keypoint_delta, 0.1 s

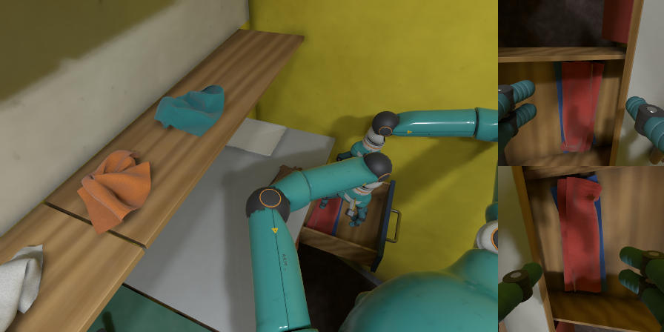R 292 767 692, -23 97 10, 87 25 -43, 69, tips 0 -44 145, 12 42 147, -12 42 147. L 216 764 532, -23 97 12, -87 -26 43, 81, tips 0 50 146, 12 -49 146, -12 -49 146. Base. Camera 1659, -5 71 70, 100 7 0

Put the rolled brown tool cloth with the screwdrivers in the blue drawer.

R498500501496500501504502498t500500500i500500500m500500500 L498500501496500501504502498t500500500i500500500m500500500 B491492514
